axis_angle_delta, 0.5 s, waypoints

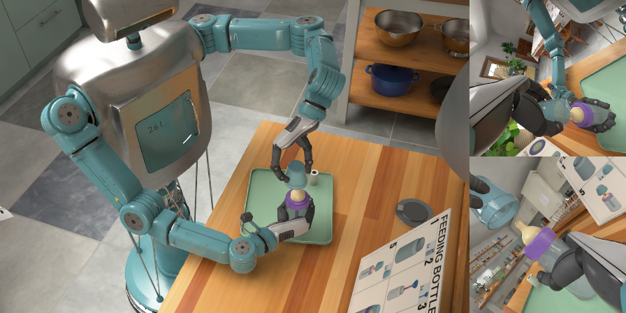R 532 92 73, -46 89 -1, 89 46 0, 13, tips 15 29 122, 20 64 124, 5 50 123. L 541 51 213, 38 -19 -91, 44 90 -1, 45, tips 15 -14 124, 22 -75 125, 4 -73 125. Base. Camera 1025 -592 1067, -52 49 -70, 73 68 -6

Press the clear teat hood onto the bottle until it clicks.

right position: 0.0 0.0 0.0; gripper: 0.0; thumb: 0.1 1.5 -0.4; index: 0.0 -0.7 -0.1; middle: 0.0 -0.4 -0.2
left position: 0.4 0.4 -0.9; rotation: -0.36 -0.79 0.50 0.5; gripper: 3.0; thumb: 0.1 -2.0 -0.3; index: -0.1 1.3 -0.2; middle: 0.0 0.5 -0.1
